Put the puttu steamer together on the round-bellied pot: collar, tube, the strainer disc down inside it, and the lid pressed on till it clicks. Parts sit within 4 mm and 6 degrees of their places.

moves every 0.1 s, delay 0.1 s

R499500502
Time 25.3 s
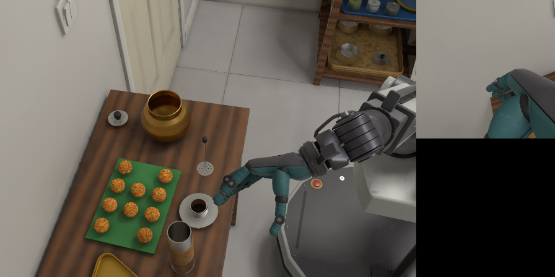C554 R511692348455548425417508555093t515490622i521603619m504605623r487605619l472601598e571684388

hold
Ri501500500r500493502l500498501
R499499501i502500500m501500500r500464501l501481507
Ri502500500m502500500r501442485l504457503
Rm502500500r503439464l509440482
Rr504461462l509451468
Rr503484472l507474470
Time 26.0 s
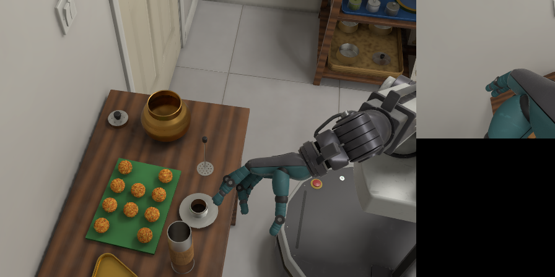C554 R511692348455548425417508555093t515490622i523603619m506605623r488548607l475559602e571684388

Rr501497489l503492483
Rr500499495
R497506504501501499500t500504500i500497501m500496500r500499497
R493515509502502498500t500507500i500494502m500493500
R489527514504504497500t500510500i500491503m500490500
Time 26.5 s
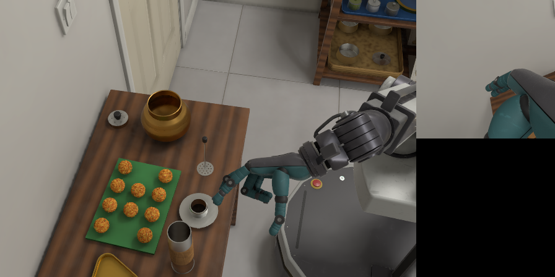C554 R511693349454548425417508556093t515491622i523603619m506604623r491532580l482532571e571684388

R486537519506505495500t500511500i500492502m500489500
R484542523508506494500t500510500i500491502m500490500
R484545525508507494500t500505500i500496501m500495500
R485544525508507494500t500503500i500497501m500497500
R486544526508507493500i500496501r500500499l501500500
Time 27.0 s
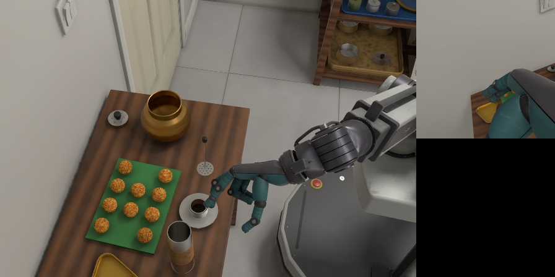C554 R504713359452560435423508564070t515505622i523591623m506590623r491531579l482532571e566696391

R487544526508507493500t500512500i500490501m500493500r500499496l501500497
R487544527508507493500t499500500i500499500m500499500r500500499l500501500
R488543527508507493500t500506500i500499500m500496500r500500499l500501500
R489543529508508492500t500495500i500505500m500503500r500500501l500501502
R490543529508508492500
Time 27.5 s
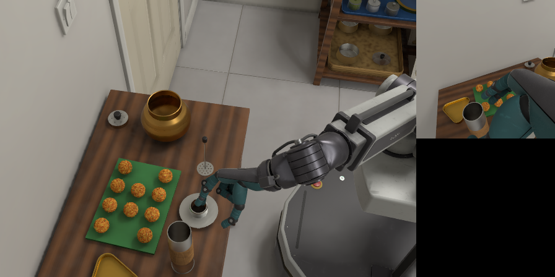C554 R498737373453573450433507574061t515510622i523586623m506586623r491531578l482532570e559710395

R490544530508508492500
R492543529508507492500
R493543530508507492500
R494543531508507491500
R494542532508508491500
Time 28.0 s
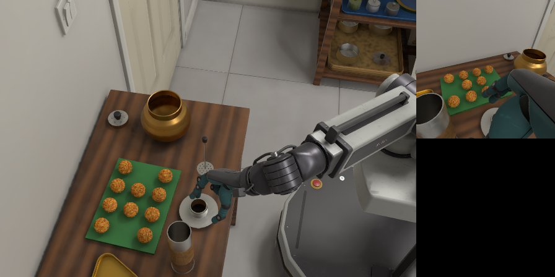C554 R493761388459585467444505583066t515507622i523589623m506588623r491531579l482533570e552724398

R496542532508508491500
R497541531507508491500
R498534527506507492500
R498525520505505494500
R499515513
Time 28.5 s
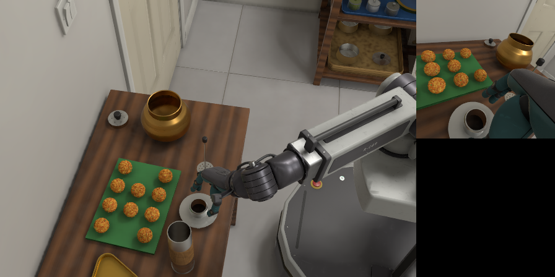C554 R492783405469594484456501590066t515507622i523589623m506588623r491531579l482533570e544739403

R500506506501501498500
hold
hold
hold
R499500501
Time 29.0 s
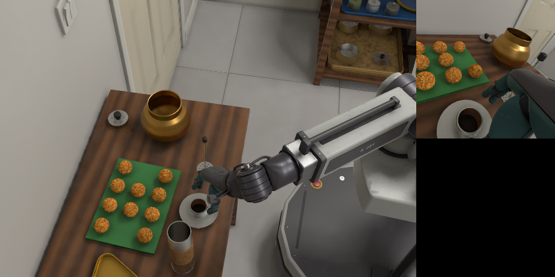C554 R492787408472595487458500591066t515507622i523589623m506588623r491531579l482533570e542741404

hold
R498500502
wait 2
R499501501t500501500i500502500
R496509500t500505500i500498500m500496500
R494518498t500506500i500497500m500495500
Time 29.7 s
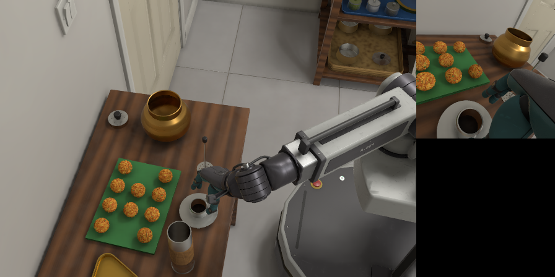C554 R492787408472595487458500591066t515508622i523589623m506588623r491531579l482533570e542741404

R493521497t500504500i500495500m500495500
R493519498i500495500m500495500
R495512500i500495500m500495500
Rt500501500i500495500m500495500
Rt500502500i500495500m500495500
